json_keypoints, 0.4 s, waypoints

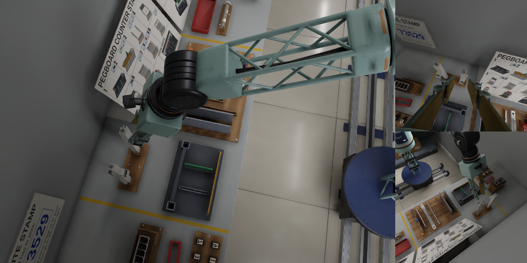R 1181 207 283, 42 7 -90, 13 -99 -2, 45. Camera 958 441 1096, 7 -31 -95, -98 -22 0
{"arm": {"points": [1129.7, 198.7, 391.5, 1176.3, 239.5, 283.7, 1185.0, 175.1, 282.6]}}

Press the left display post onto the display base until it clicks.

{"arm": {"points": [1143.6, 202.5, 386.9, 1200.3, 236.2, 281.5, 1201.0, 171.2, 281.1]}}
